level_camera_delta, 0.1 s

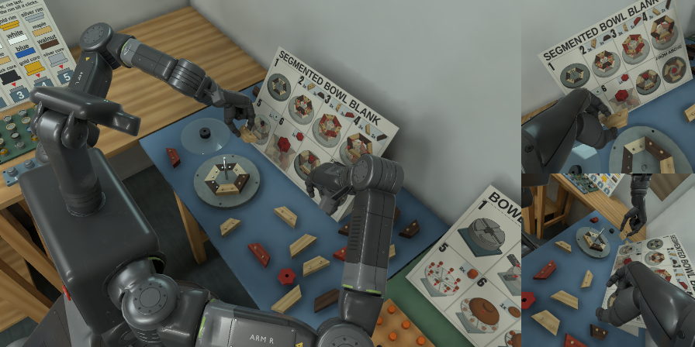R 133 769 512, 0 100 0, -59 0 81, 28, tips 15 17 125, 15 77 126, 6 44 74, -10 40 66, -21 39 60. L -53 781 755, 16 96 -21, -80 0 -60, 10, tips 15 -30 124, 16 -65 125, 6 -45 63, -10 -43 56, -22 -42 51. Base. Camera 931, -1 79 61, 100 1 0

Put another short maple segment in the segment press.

R500500500500500500501t500499500m500500500r500500500l500500499 L497537482500499500490t503477492i504523491r500500500l500500500 B500500500
